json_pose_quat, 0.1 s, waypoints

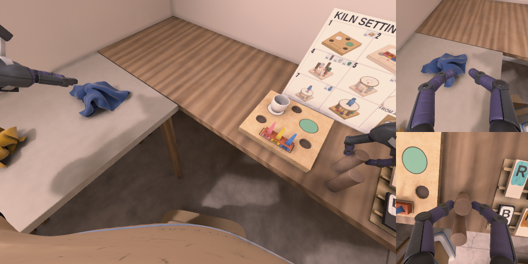R 365 -368 82, 16 -7 -98, -40 -91 0, 31, tips 0 -23 146, 0 25 147. L 392 433 191, 73 -13 -67, -17 -98 0, 25, tips 0 21 146, 0 -21 146. Base. Camera 95 14 479, 55 10 -83, 18 -98 0
{"right": {"position": [0.365, -0.368, 0.082], "rotation": [0.018, 0.975, -0.206, 0.087], "gripper": 0.031, "thumb": [0.000, -0.023, 0.146], "index": [0.000, 0.025, 0.147]}, "left": {"position": [0.392, 0.433, 0.191], "rotation": [0.035, 0.910, -0.079, 0.405], "gripper": 0.025, "thumb": [0.000, 0.021, 0.146], "index": [0.000, -0.021, 0.146]}, "base": [0.000, 0.000, 0.000]}

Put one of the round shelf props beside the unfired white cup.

{"right": {"position": [0.365, -0.368, 0.086], "rotation": [0.018, 0.975, -0.201, 0.090], "gripper": 0.014, "thumb": [0.000, -0.015, 0.143], "index": [0.000, 0.013, 0.143]}, "left": {"position": [0.393, 0.433, 0.191], "gripper": 0.026}, "base": [0.000, 0.001, 0.001]}
